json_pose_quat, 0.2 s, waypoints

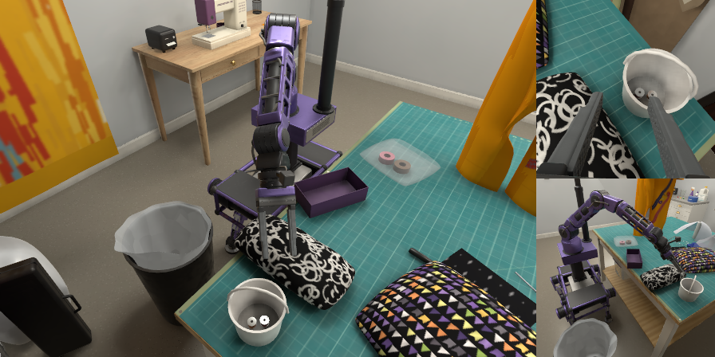R 641 468 151, 50 49 -71, 76 -64 10, 50. Camera 997 726 730, -59 -48 -65, -63 78 0
{"arm": {"position": [0.641, 0.468, 0.151], "rotation": [0.118, -0.829, -0.410, -0.361], "gripper": 0.050}}

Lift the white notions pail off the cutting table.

{"arm": {"position": [0.654, 0.478, 0.132]}}
